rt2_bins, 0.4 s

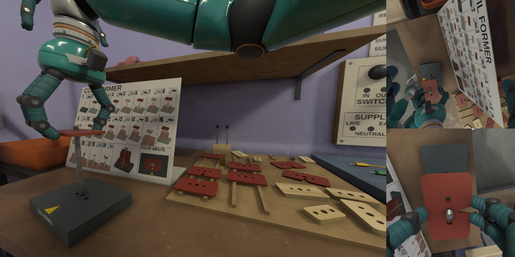R 434 200 159, 0 12 -99, -87 49 6, 50, tips 0 -36 145, 12 31 146, -12 31 146. L 563 292 400, 14 -5 -99, 75 -64 14, 126, tips 0 75 145, 12 -74 147, -12 -74 147. Base. Head -3 6. Camera 184 -5 183, 99 -6 -10, -6 -100 0

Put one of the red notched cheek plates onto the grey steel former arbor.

0 128 128 98 140 122 128 183 128 128 128 128 128 128 128 128 128 128 128 128 128 128 128 0 128 128 128 128 128 128 128 128 128 128 128 128 128 128
